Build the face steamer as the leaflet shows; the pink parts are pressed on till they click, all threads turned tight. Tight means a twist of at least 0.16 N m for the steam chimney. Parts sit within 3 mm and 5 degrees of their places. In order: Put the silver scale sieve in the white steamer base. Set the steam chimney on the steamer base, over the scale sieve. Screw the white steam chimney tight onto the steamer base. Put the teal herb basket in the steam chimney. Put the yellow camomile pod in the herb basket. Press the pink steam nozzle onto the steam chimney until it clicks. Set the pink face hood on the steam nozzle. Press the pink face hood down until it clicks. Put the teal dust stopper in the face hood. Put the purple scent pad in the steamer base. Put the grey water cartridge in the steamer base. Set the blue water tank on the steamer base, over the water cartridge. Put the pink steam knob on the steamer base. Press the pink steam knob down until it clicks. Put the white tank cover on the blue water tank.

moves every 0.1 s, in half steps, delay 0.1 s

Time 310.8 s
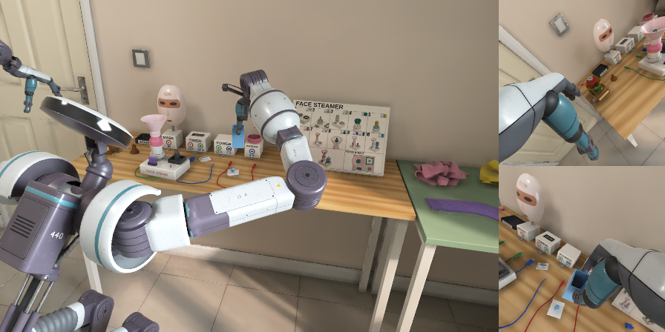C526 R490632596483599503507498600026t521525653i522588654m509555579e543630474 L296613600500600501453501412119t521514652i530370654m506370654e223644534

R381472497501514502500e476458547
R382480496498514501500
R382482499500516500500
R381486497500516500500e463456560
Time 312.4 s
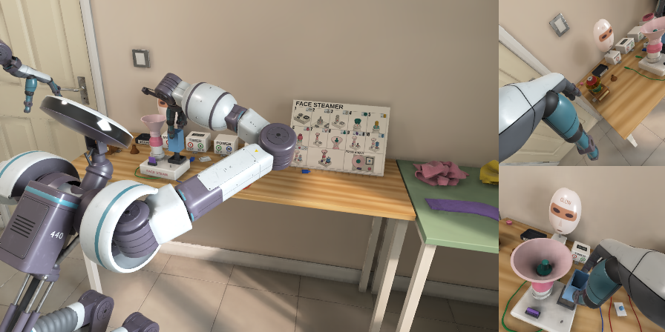C526 R428638595484598508533498594026t521525653i522588654m509555579e524613506 L296612600500600501453501412119t521514652i530370654m506370654e223644534

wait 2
R500504500
R500508500499502498500
R500512500
R500512500
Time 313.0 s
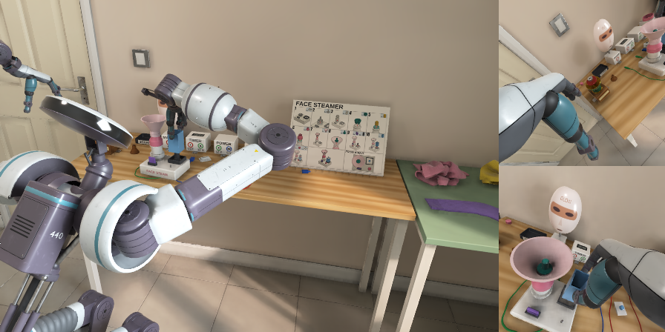C526 R428639595485599508534498594026t521525653i522588654m509555579e524614506 L296612600500600501453501412119t521514652i530370654m506370654e223644534

R501512502498502501500
R501512502
R499512503499502498500e498496501
R498512501
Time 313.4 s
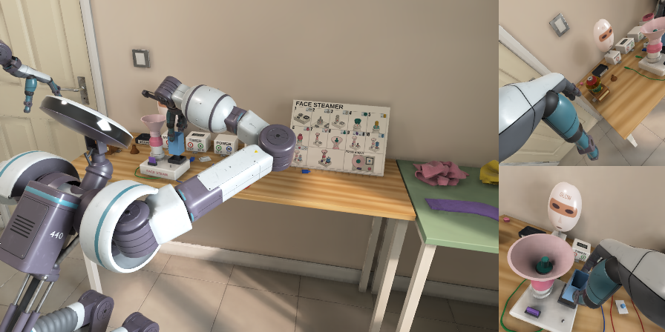C526 R428641595484599507535499594026t521525653i522588654m509555579e524615507 L296612600500600501453501412119t521514652i530370654m506370654e223644534

R500510500t502515498i502487498m500501499
R500512500
R502512499
R500512500
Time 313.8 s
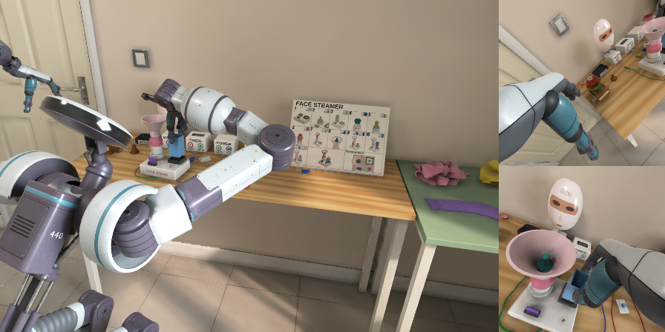C526 R428643595486599507535498594026t521526653i522589655m509556578e524615507 L296612600501600501453501412119t521514652i530370654m506370654e223644533

R500512500
R500512500
R500512500
R500510500
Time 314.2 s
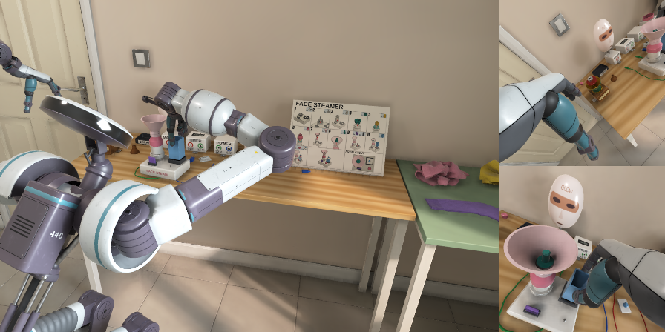C526 R428646595485599507535499594026t521526653i522589655m509556578e524616507 L296612600501600501453501412119t521514652i530370654m506370654e223644534

R500512500
R500512500
R500512500
R500512500
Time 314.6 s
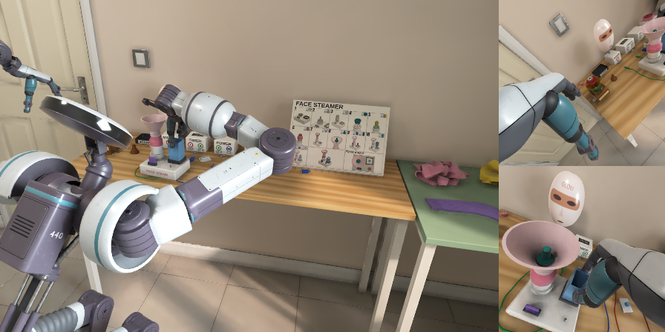C526 R428649595485599507535499594026t521526653i522589655m509556578e524618507 L296612600501600501453501412119t521514652i530370654m506370654e223644534

R500512500
R500512500
hold
hold
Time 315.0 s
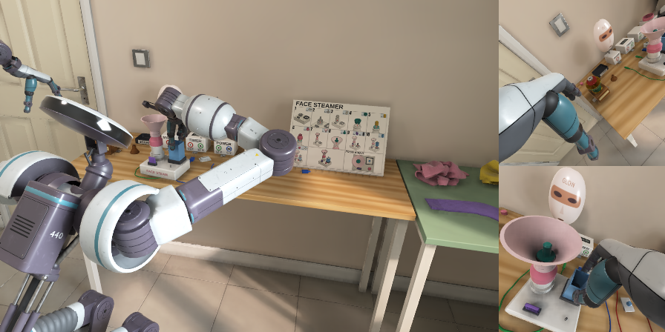C526 R428651595485599507535499594026t521526653i522589655m509556578e525619507 L296612600501600501453501412119t521514652i530370654m506370654e223644534

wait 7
Li498500500m500510500
Li496500500m500537493
Li493500499m501564468
Li494500499m502559450
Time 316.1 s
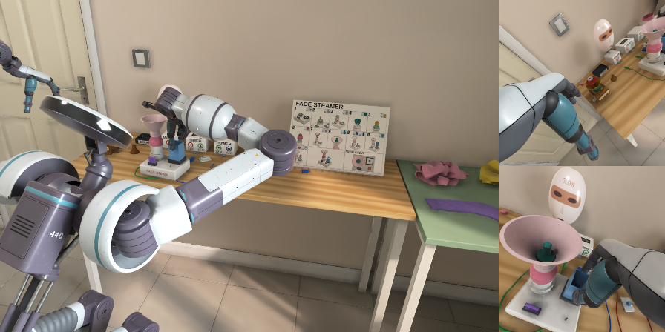C526 R428651595485599507535499594026t521526653i522589655m509556578e525619507 L296612600501600501453501412115t521514652i528371654m506386653e223644534

Lm503533450
hold
hold
Lm500501497
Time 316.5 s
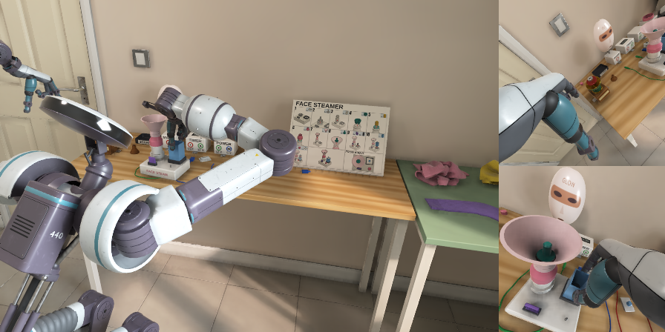C526 R428651595485599507535499594026t521526653i522589655m509556578e525619507 L296612600501600501453501412086t521514652i522371653m508445595e223644534

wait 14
R500500500500502500500t501509498i501490498
Rt500502500i500498500
Rt500499500i500501500
hold
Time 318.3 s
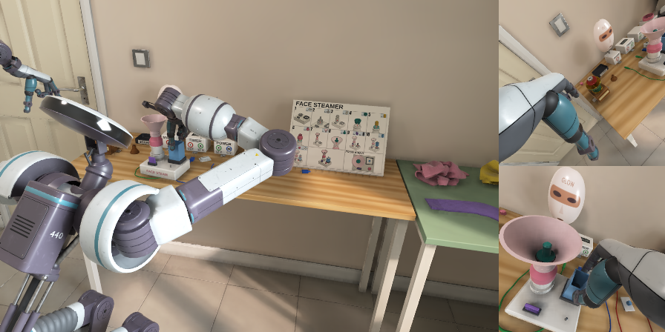C526 R428651595486599507536499593028t521525653i522589655m509556578e525619507 L296612600501600501453501412085t521514652i522371653m508446594e223644534

Ri500501500
R500498500t500499500i500501500
R500488500t500497500i499504500
R500474500500498500500t500493500i499507500m500499505
R503460498t500495500i499505500m500498509
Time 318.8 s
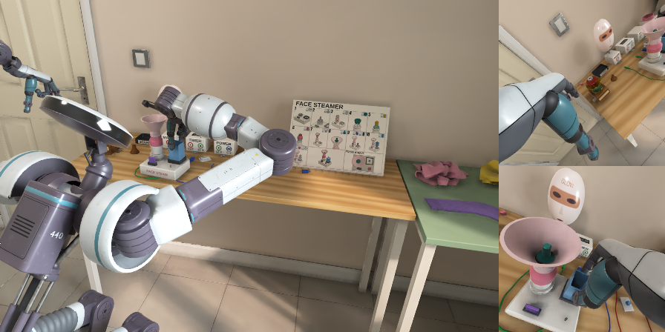C526 R428649595486599507536499593032t521522653i522593655m509556578e525619507 L296612600500600501453501412085t521514652i522371653m508446594e223644534

R510452493499496498500t500498500m500499510
R525450484499492498500m500500508
R543454474498488497500m500500505e524486456
R564464463498486497500m500500503e536498438
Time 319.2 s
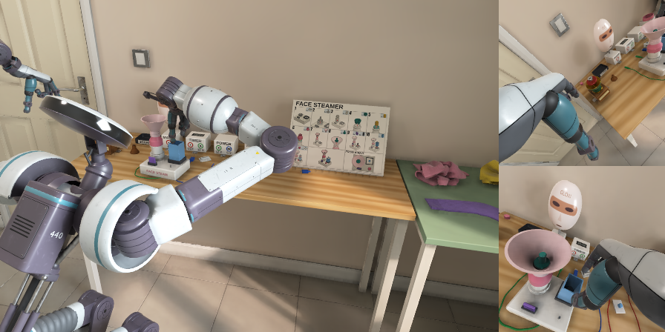C526 R431640593486599506532499595036t521519653i521597655m509554590e525615505 L296613600501600501453501412085t521514652i522371653m508446594e223644533

R576476455497484495500m500500502e544508425
R586496446497480495500e553526410
R591508442498478494500e553536403
R596520442497476492500e550544401
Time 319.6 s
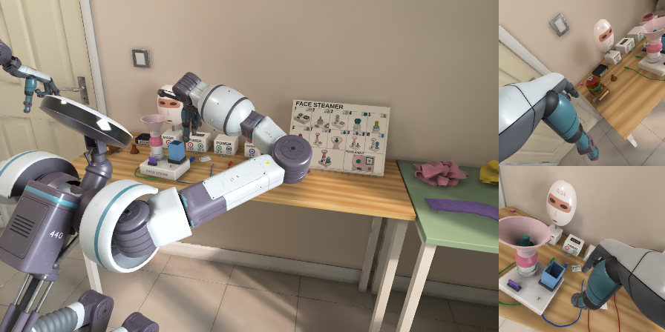C526 R447636583489599503520499598036t521519653i521597655m509554592e534617490 L296613600501600501453501412085t521514652i522371653m508446594e223644533

R594526443497476492500e545544397
R594528443497476492500e537544397
R594528443497478492500e534544392
R593524441497478492500e527538391
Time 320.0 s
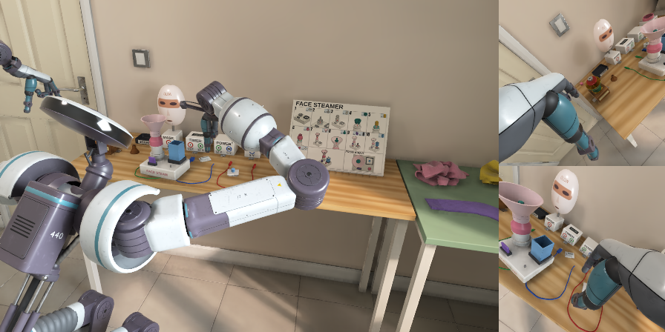C526 R467642571495600501503500600036t521519653i521597655m509554592e543626469 L296612600501600501453501412085t521514652i522371653m508446594e223644534

R593520441498480494500e518530393
R586518449498484494500
R574514456499488496500
R553512468
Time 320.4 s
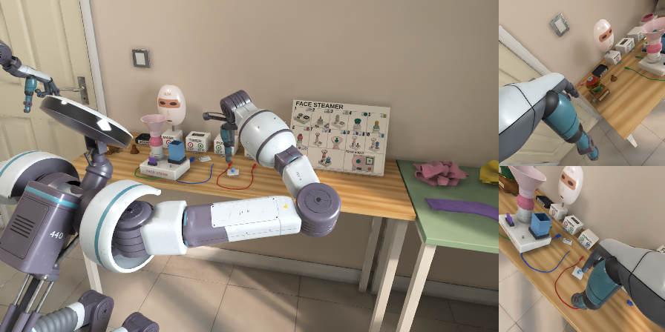C526 R485646560499600500490500600036t521519653i521597655m509554592e548633447 L296612600501600501453501412085t521514652i522371653m508446594e223644533

R536506479
R517504489
R505502497
hold
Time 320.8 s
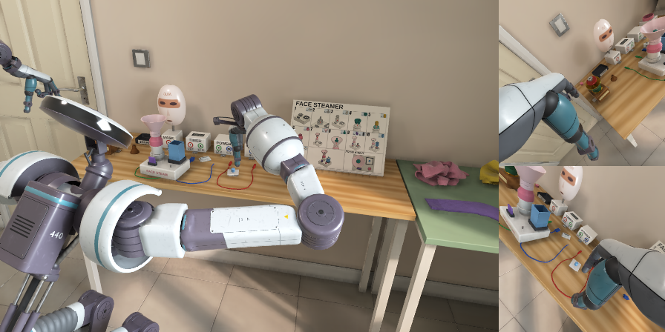C526 R491647556499600500488500599036t521519653i521597655m509554592e548636438 L296612600501600501453501412085t521514652i522371653m508446594e223644533

hold
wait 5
L501500502
L501500502500502500500
L502500503
